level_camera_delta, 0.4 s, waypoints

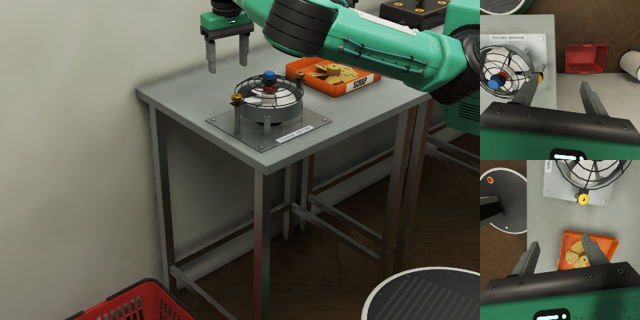R 236 562 1581, 0 100 0, -86 0 51, 70. L -30 562 1355, 0 100 1, -87 1 -49, 70. Base. Camera 789, 0 52 86, 100 0 0

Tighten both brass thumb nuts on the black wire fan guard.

R506496502500500499500 L498496494499500499500 B500499500
